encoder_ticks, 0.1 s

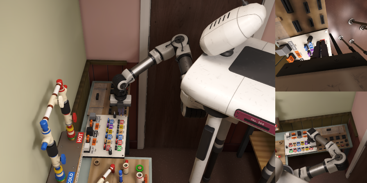R joints 56 106 -107 124 -85 67 121, 637 15 59, 0 0 -100, -84 -55 0, 4. Torso joints 618. Base. Camera -33 845 1156, 42 -62 -66, -82 -57 1
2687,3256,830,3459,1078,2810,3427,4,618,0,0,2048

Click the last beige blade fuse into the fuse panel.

2625,3256,834,3494,1067,2808,3527,0,618,0,0,2048
